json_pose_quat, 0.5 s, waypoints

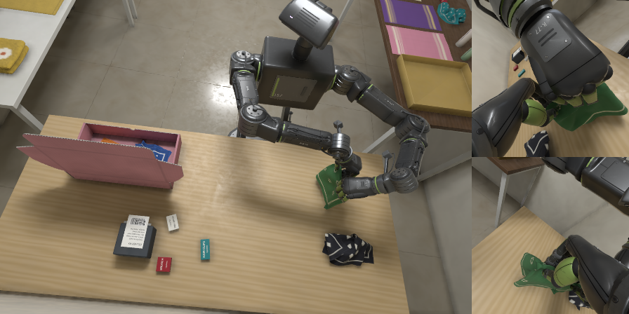R 400 221 173, 1 -1 -100, 2 100 -1, 0, tips 15 32 124, 21 48 125, 4 47 126, -13 47 122, -28 49 110. L 493 217 172, -1 1 -100, 1 100 1, 0, tips 17 -39 124, 21 -54 125, 5 -50 127, -13 -47 121, -28 -49 109. Base. Camera 835 -256 1082, -43 5 -90, -8 99 10
{"right": {"position": [0.400, 0.221, 0.173], "rotation": [0.006, 0.008, 1.000, -0.007], "gripper": 0.000, "thumb": [0.015, 0.032, 0.124], "index": [0.021, 0.048, 0.125], "middle": [0.004, 0.047, 0.126], "ring": [-0.013, 0.047, 0.122], "little": [-0.028, 0.049, 0.110]}, "left": {"position": [0.493, 0.217, 0.172], "rotation": [0.003, -0.003, -1.000, -0.004], "gripper": 0.000, "thumb": [0.017, -0.039, 0.124], "index": [0.021, -0.054, 0.125], "middle": [0.005, -0.050, 0.127], "ring": [-0.013, -0.047, 0.121], "little": [-0.028, -0.049, 0.109]}, "base": [0.000, 0.000, 0.000]}

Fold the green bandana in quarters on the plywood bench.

{"right": {"position": [0.400, 0.249, 0.148], "rotation": [0.010, 0.004, 1.000, -0.004], "thumb": [0.018, 0.059, 0.113], "index": [0.019, 0.033, 0.118], "middle": [0.005, 0.039, 0.121]}, "left": {"position": [0.493, 0.244, 0.149], "rotation": [-0.001, -0.004, -1.000, -0.002], "thumb": [0.018, -0.065, 0.112], "index": [0.020, -0.039, 0.119], "middle": [0.005, -0.039, 0.121], "ring": [-0.013, -0.048, 0.121], "little": [-0.027, -0.050, 0.109]}}
